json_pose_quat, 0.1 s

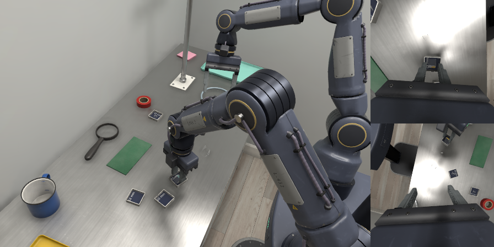R 467 -244 205, -11 34 -93, 95 31 0, 80. L 480 18 31, 0 0 -100, -90 43 0, 29. Camera 275 555 780, 26 -69 -68, -91 -42 8
{"right": {"position": [0.467, -0.244, 0.205], "rotation": [0.149, -0.577, -0.796, -0.108], "gripper": 0.080}, "left": {"position": [0.480, 0.018, 0.031], "rotation": [0.000, -0.536, 0.845, 0.000], "gripper": 0.029}}

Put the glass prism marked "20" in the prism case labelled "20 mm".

{"left": {"position": [0.480, 0.019, 0.027]}}
